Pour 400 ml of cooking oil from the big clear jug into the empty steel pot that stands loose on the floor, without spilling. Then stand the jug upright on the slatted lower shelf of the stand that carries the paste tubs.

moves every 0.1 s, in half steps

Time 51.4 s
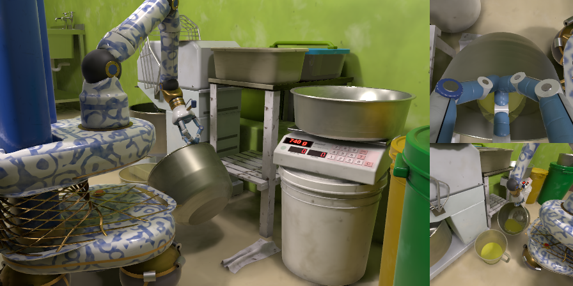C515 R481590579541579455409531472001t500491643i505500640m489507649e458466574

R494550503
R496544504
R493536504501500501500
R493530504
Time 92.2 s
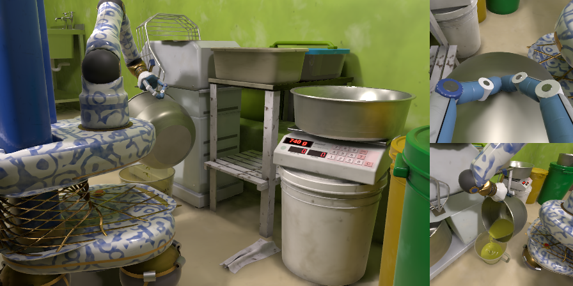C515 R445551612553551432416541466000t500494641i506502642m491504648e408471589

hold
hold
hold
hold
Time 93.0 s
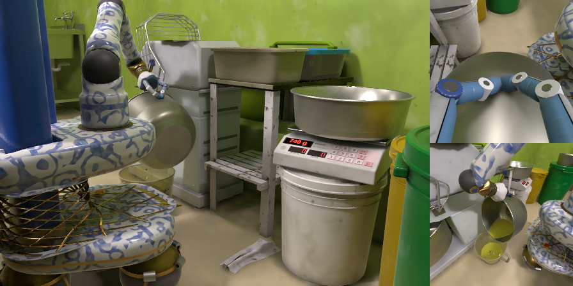C515 R446552612553552433416541466000t500494641i506502642m491504648e409470589

R516506474510500507500
R515506475512500508500
R515506475512500508500
R516508477512500508500
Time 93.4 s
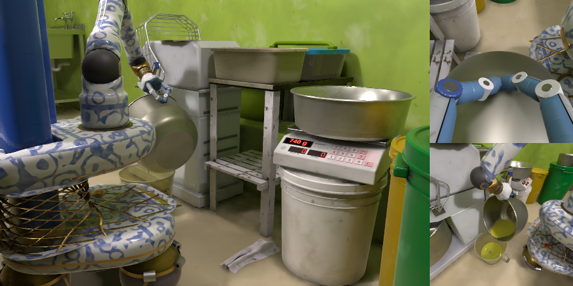C515 R449555606550559437414540469000t500494641i506502642m491504648e411465585

R516510477512500508500
R515508478513500510500
R514508480513500510500
R514508480513500510500e507480481
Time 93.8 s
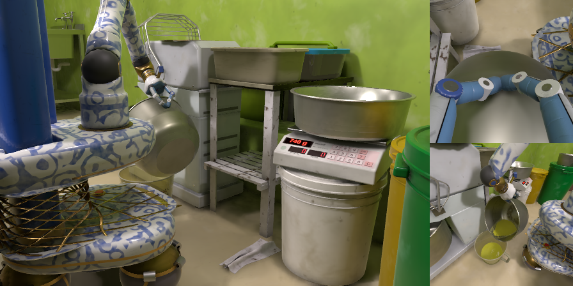C515 R453559602547566441412537471000t500494641i506502642m491504648e414461582

R515510478513500510500e507480481
R511508480513500510500e512482481
R507502487
hold
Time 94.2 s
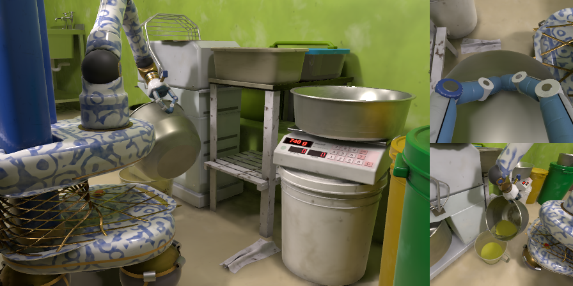C515 R456563597544571445410535474000t500493641i506502642m491504647e416458579

hold
hold
hold
hold
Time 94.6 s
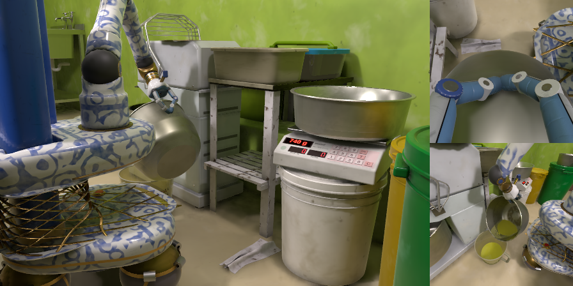C515 R456563597544571445410535473000t500493641i506502642m491504647e416458579

hold
R499490501
hold
hold
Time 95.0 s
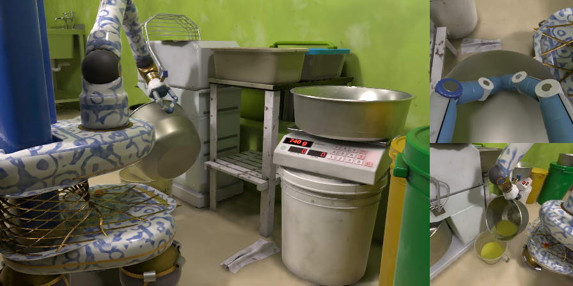C515 R456563597544571445410535473000t500493641i506502642m491504647e416458579

hold
hold
hold
hold
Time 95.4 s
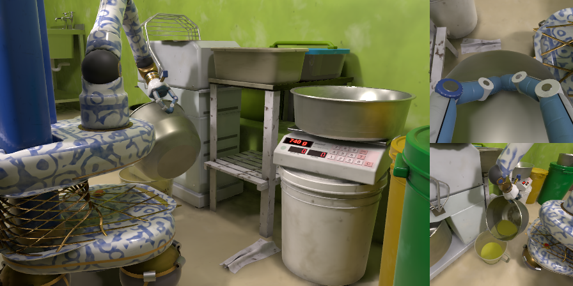C515 R456563597544571445410535473000t500493641i506502642m491504647e416458579

hold
R501490499
R507490493
R512490487
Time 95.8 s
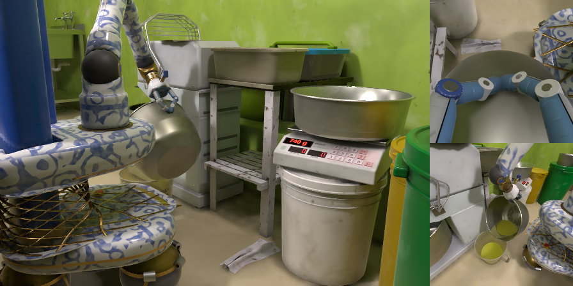C515 R457563597544571445410535473000t500494641i506502642m491504647e416458579

R516490483
R522490477
R529488469
R536490462
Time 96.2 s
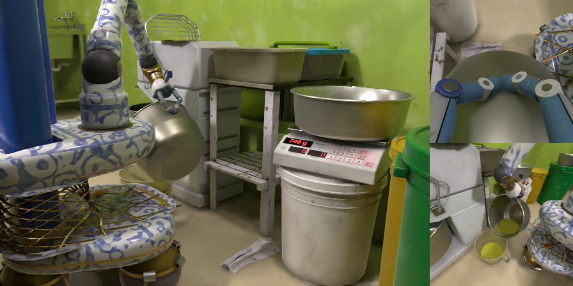C515 R461563592544571445410535474000t500494641i506502642m491504647e418456577

R541492459
R545498458
R547504456
R545514460
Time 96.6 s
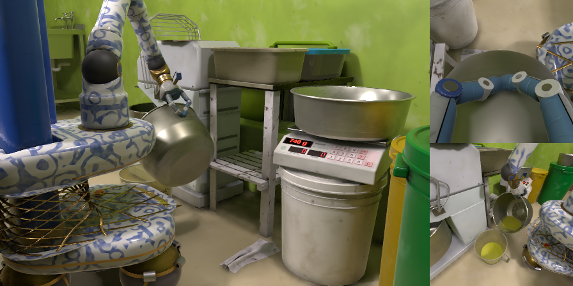C515 R471565582544571445410535474000t500493641i506502642m491504647e422454574

R543522463
R539534468
R535544475
R528552482e515538533
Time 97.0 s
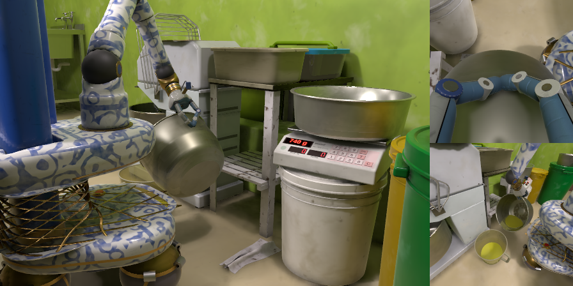C515 R480573575544571445410535473000t500493641i506502642m491504647e427458579

R521558487e511546538
R515562492e515548536
R513566495
R508566500507500504500
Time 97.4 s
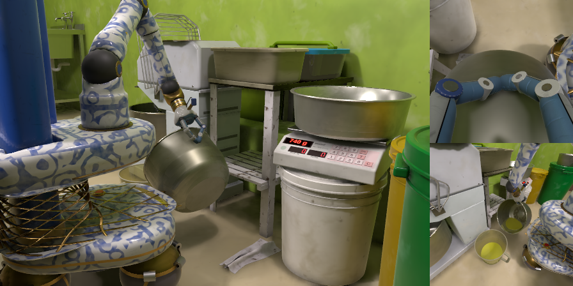C515 R484588573544570444410535474000t500493641i506502642m491504647e429469588

R506564500
R504560501507500504500
R503558500509500505500
R503554500509500505500
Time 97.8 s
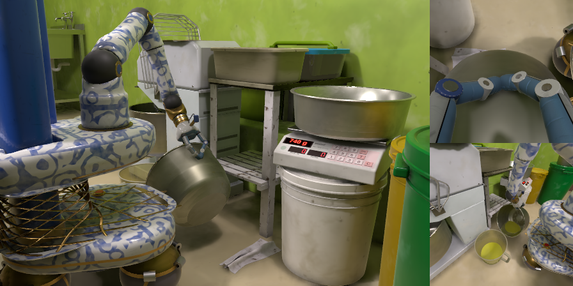C515 R486603572543572446410535474000t500493641i506502642m492504647e432482595

R504548498509500508500
R506542497512500508500
R507536493513500510500
R508528488516502512500
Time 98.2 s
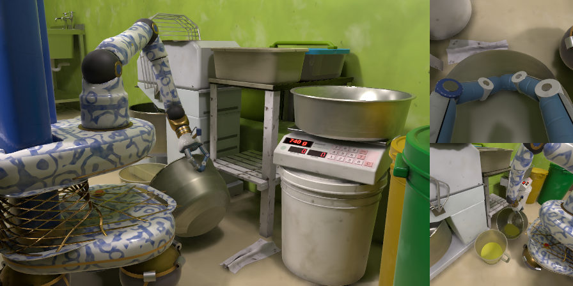C515 R488614571541575449409533476000t500493641i506501642m492504647e436490597

R512522484519502515500
R515518481522502515500
R516514480523502516500
R516510477523502519500
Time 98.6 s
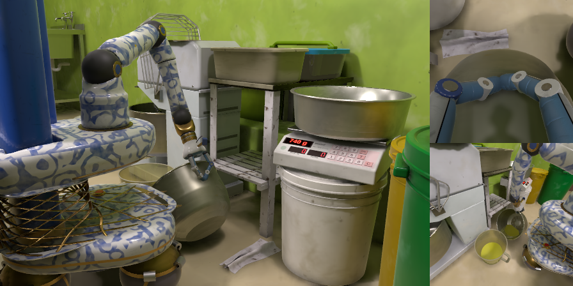C515 R491621567534584457406528481000t500493641i507501642m492503647e444491595

R516510477526502519500
R516510477526502519500
R515514481528502520500
R514520483529502522500m528487477
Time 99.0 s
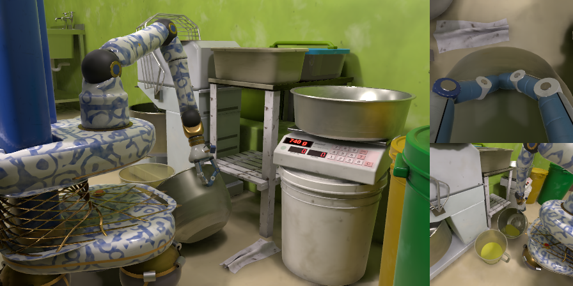C515 R495624562525591468403521486001t500490642i507499642m492502647e455490590

R509526484530502523500
R511524483528504523500
R512524481526502522500
R511524483528502520500
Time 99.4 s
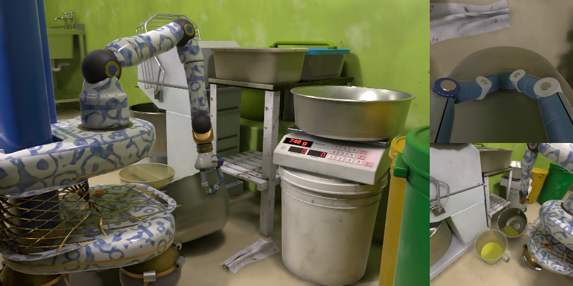C515 R498631559513598482401511490001t500490642i507498642m492502646e472491578

R507530484528502520500
R507536487529502522500
R507536487529504522500i479495486m527488478
R504538490529502519500
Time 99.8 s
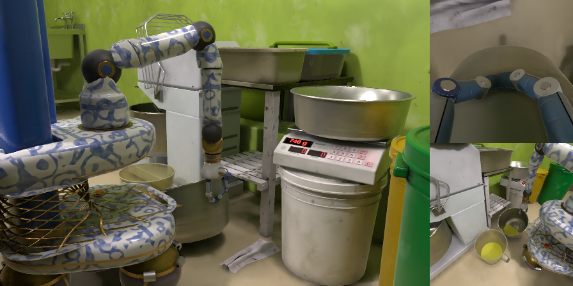C515 R500638556501600498400501493001t500490642i508498642m493502646e490495556

R501540493527502518500
R501540493527502518500
R504538493526502516500
R504538496526502513500
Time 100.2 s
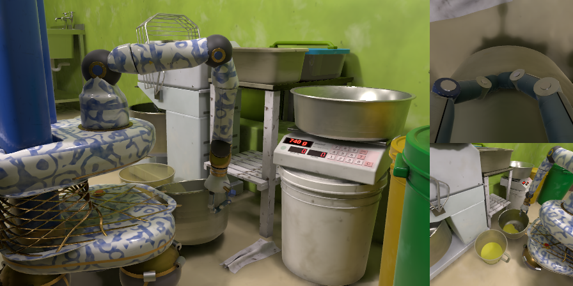C515 R501647554490599513401491494001t500490642i508498642m493502646e502507524

R503536497526502513500i479495485
R500534497523502513500
R501530499520502511500
R500524500517502508500
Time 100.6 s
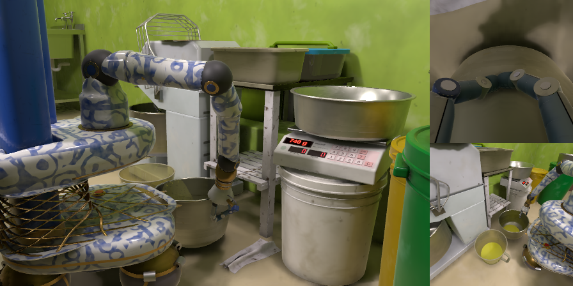C515 R502654554483595526401484494001t500490642i508498642m493502646e500524500

R497518500514502508500m527488479
R496512502513500507500
R496506502
R496502502507500504500
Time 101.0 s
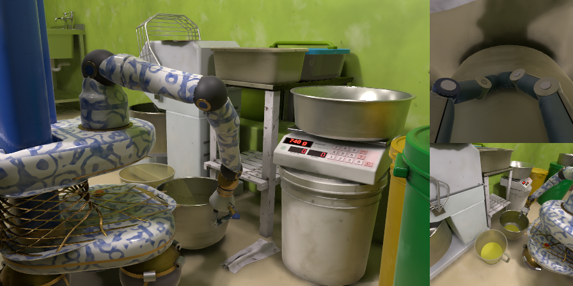C515 R502658554481593531402482493001t500490642i508498642m493502646e497532493

hold
Ri478495485
hold
R496494502
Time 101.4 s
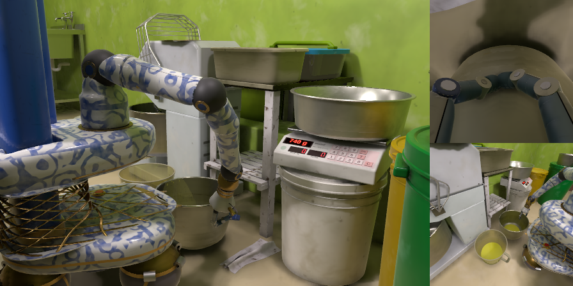C515 R502658554480593532402481494001t500490642i508498642m493502646e496533492

R496492502
R496490502
R499488501507500504500i478495484
R502486504510500507500
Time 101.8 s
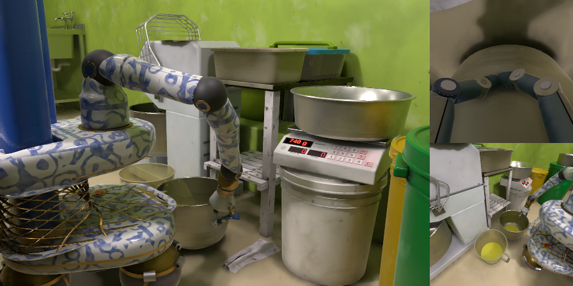C515 R502658554480592533402481494001t500490642i508498642m493502646e496532492

R509484511i478496484
R515484517509498505500
R520488522t500514491i477497484m525488480
R525488526
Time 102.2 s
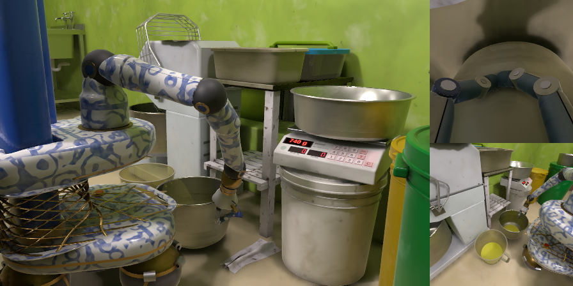C515 R505656557480592534402481493001t500490643i509497642m495503646e496534492

R526488527507500507500i476498484m523487481
R528492526
R526496525506500505500
R522496521504500504500
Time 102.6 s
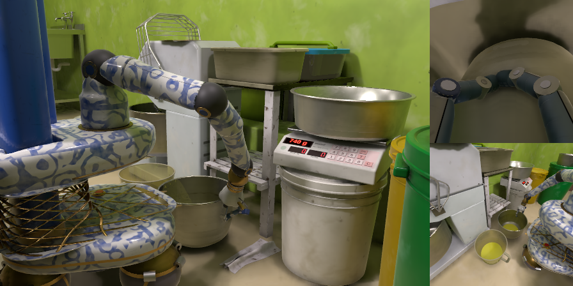C515 R511656563479592534402480492001t500490642i510496642m496504646e497537496

R513500515501500501500t500513493i475500485m521485482
R507504510497500500500i475500484
R503506506497500500500
R500508503496500499500i475500484
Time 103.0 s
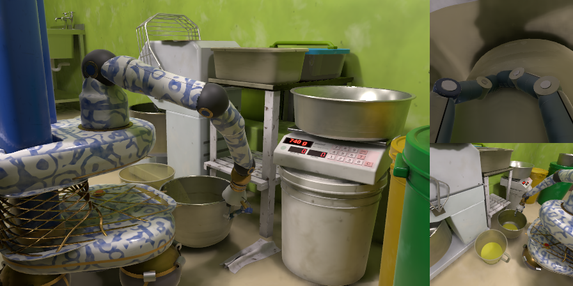C515 R514657565480593532402481493001t500491642i509497642m496504646e498538501

R496508502496500499500t500514492i474499484m522483481
R496506502
R496506502500500500500i474499484
hold
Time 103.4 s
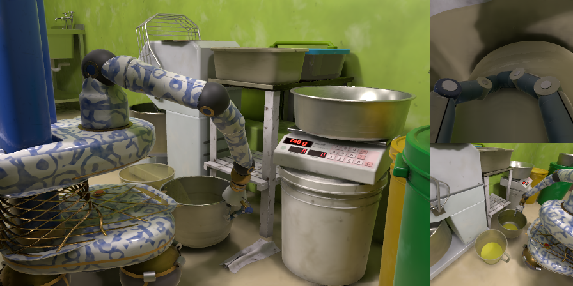C515 R514658565481593530402482494000t500492642i509497641m496504646e499537502

R494506500500500500500m522482481
hold
hold
R496510502t500510495i480496488m517486486
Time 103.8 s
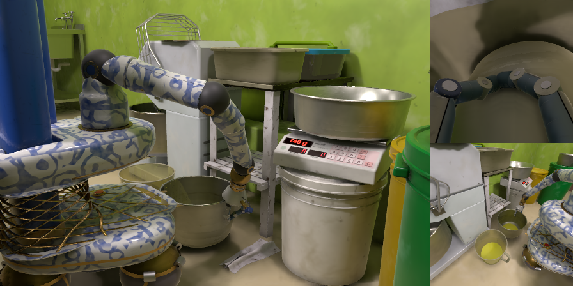C515 R514658565482594530402483494000t500492642i509497641m496504646e499536502

R496506502t500503498i493500497m506495496
R497502500t500499500i501500500m499500500
R499500499500500500500t500499500i501501500
R499500499t500499500i501501500m498500500
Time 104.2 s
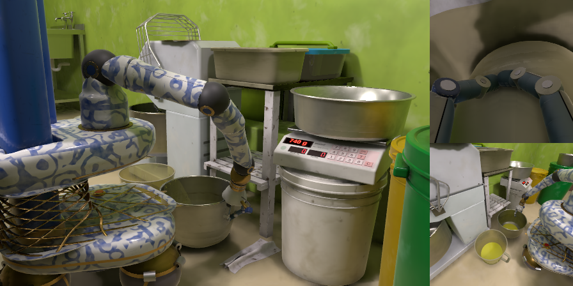C515 R514658565482594530402483494003t500489643i511498642m495505646e499537502

R499498499t500498500i501501500m498501500
R500494500500498500500t500494501i505504501m493503500
R500488500499494499500t500485503i512511503m483508500
R501476499497490497500t500479503i517516503m479510500
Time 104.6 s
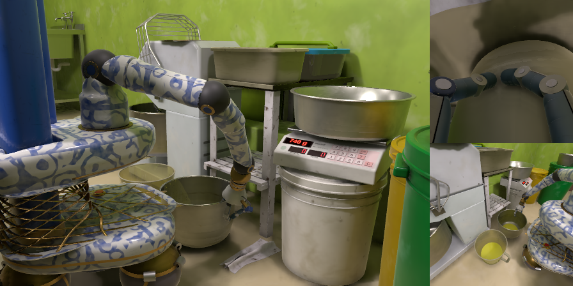C515 R514657565482594530402483492016t500482644i516502643m488508646e499535503

R501466499496488499500t500477502i518516503m479511500
R503458497496484499500t500483501i514512502m484509500
R501450499496484499500t500492501i508507501
R503442500497484497500
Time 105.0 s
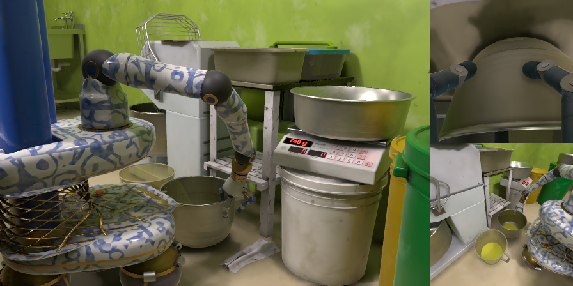C515 R514648565480595525403484483062t500459646i533518647m467520646e500527503

R500436503497488497500i502502500
R495432509499496499500
R485432519501506501500
R473446535504518504500
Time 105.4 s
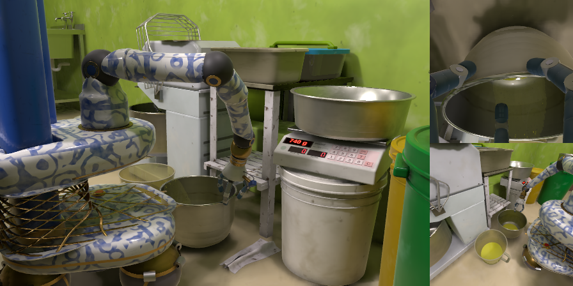C515 R513635566482595524403486480068t500459647i540518647m465521646e501515503

R459462549506528505500i495502500e500464514
R451480561509534505500i489504500e502470530
R445498567510538507500i486506500
R441516571510540507500i484507500
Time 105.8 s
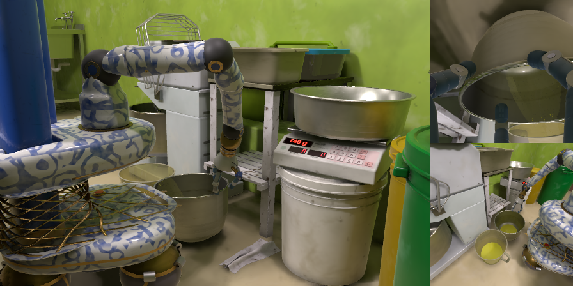C515 R505630577485594531401485500070t500459647i545513646m465521646e501507509

R437528573511540505500i483509500
R439538571511540505500i483511499
R441548568510538507500i486512499
R447562565509536505500i489513500
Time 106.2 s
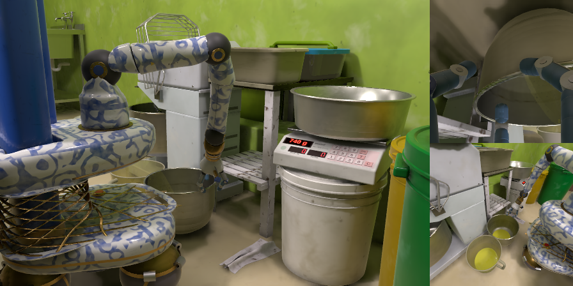C515 R494637591492591540405481525061t500459647i532511645m465521646e499504537

R451574561509534503500i494515501e466556630
R458582554507530501500i497513501
R460588548507524501500i500516501
R469592542506520500500i502518502
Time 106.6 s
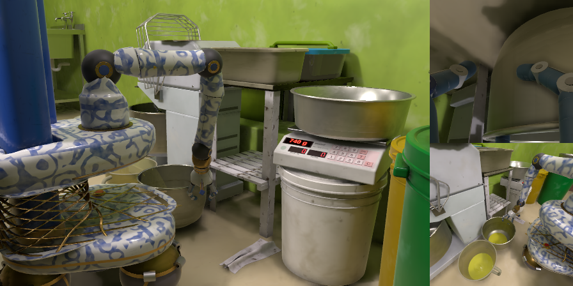C515 R487652601498589545412477541059t500459647i527512644m465524646e494517557

R477590539503516500500i504521502m500495501
R491582533501516501500i505522502m502490501
R494584533i505529503m507486501
R501504501500502500500i504535503m507488501
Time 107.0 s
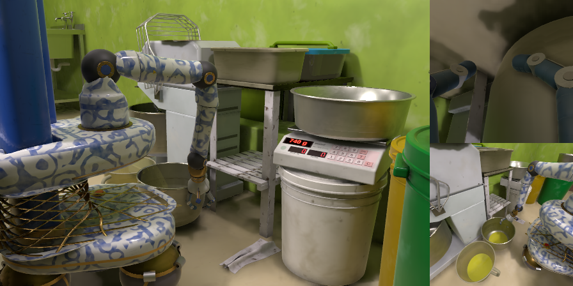C515 R485660604502589546412480542064t500459647i534503645m462525647e490525563

Ri504536502m506489500
Ri504536500
R496506504i503535499m503491500
Ri503536498
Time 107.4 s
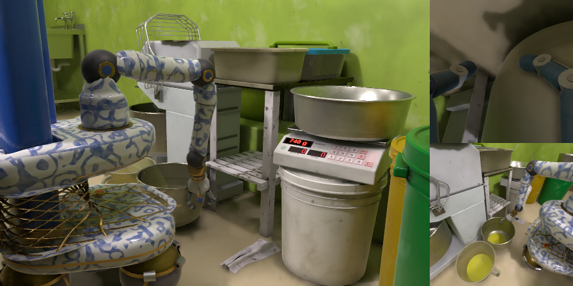C515 R486660604504589545410484540063t500459647i537510647m467521647e488523566

Ri502536498m501492500
R494508503502506513500i502537497
R494506503499504513500i502538496m499493499
R497504503495500514500i502539496
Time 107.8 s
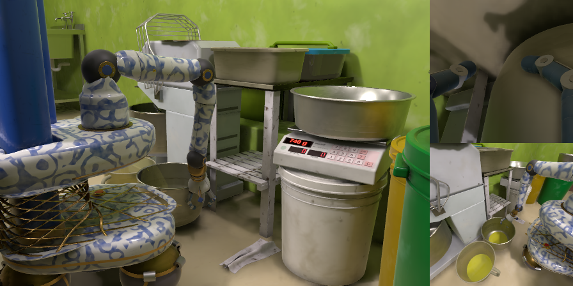C515 R486660604504590544408486538063t500459647i537513646m467520647e488523567

R499502504492496514500i502539496m498493499
R500500506489492514500i501538496m498494500
R500496506485488513500i499537495
R503494506483484512500i496535495m498495500
